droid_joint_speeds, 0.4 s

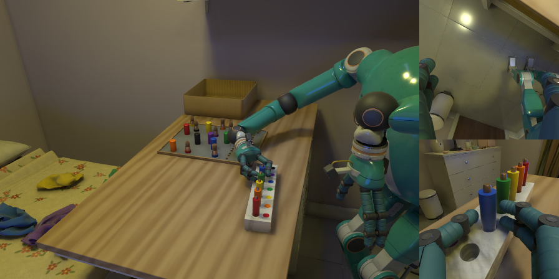R joints 63 41 -47 75 140 -62 -4, 495 13 842, -19 97 -16, 98 20 2, 26, tips 0 -22 146, 12 21 147, -12 21 147. L joints 112 109 -87 125 -75 83 -51, 375 378 955, 0 0 -100, 0 -100 0, 126, tips 0 75 145, 12 -74 147, -12 -74 147. Torso joints 419. Camera 707 899 1411, -5 -90 -44, -100 8 -4

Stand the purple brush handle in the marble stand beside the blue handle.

[0.03, 0.08, -0.02, 0.07, -0.03, 0.02, 0.08, 0.79, 0.000, 0.000, 0.000, 0.000, 0.000, 0.000, 0.000, 0.000, 0.000, 0.00, 0.00, 0.00, 0.00, 0.00, 0.00, 0.00, 0.00, 0.000, 0.000, 0.000, 0.000, 0.000, 0.000, 0.000, 0.000, 0.000, 0.000]
